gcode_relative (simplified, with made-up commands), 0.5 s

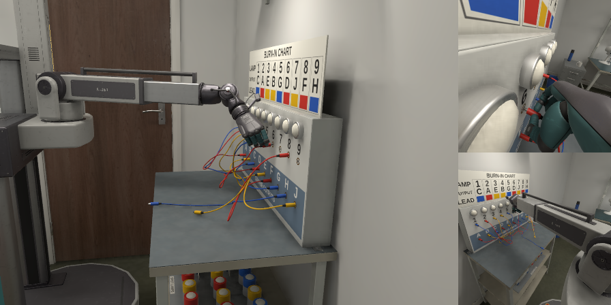R 753 -405 219, 48 -4 -88, -7 -100 1, 0, tips 17 38 104, 19 58 103, 7 33 70, -7 29 63, -17 31 56. Base. Camera 330 -1456 469, 26 94 -23, 96 -26 2

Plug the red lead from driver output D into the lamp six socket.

G91 G1 X3.0 Y-0.2 Z0.2
M100 (thumb) 0.5 4.2 -2.9
M100 (index) 1.3 -4.1 -2.4
